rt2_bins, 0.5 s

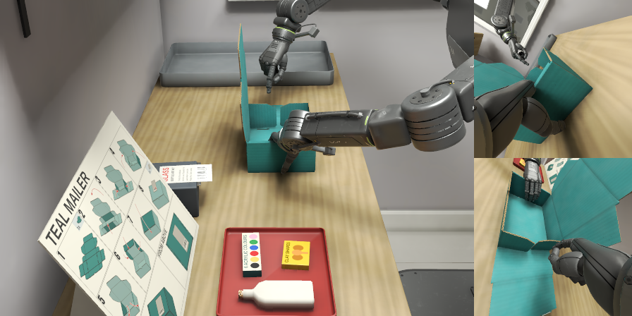R 550 -200 104, -5 -7 -100, 62 78 -8, 0, tips 28 66 79, 24 93 102, 5 34 53, -8 32 49, -18 31 46. L 538 124 22, 25 -20 -95, -1 98 -21, 27, tips 13 -19 104, 18 -59 105, 4 -59 105, -11 -60 102, -23 -62 92. Camera 569 1424 719, 5 -88 -46, -100 -5 -3

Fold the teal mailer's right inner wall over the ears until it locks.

0 117 48 94 137 122 151 255 128 128 128 128 128 128 128 128 128 128 128 128 128 128 128 128 128 128 128 128 128 169 128 128 128 128 128 128 128 128 128 128 128 128 128 128 128
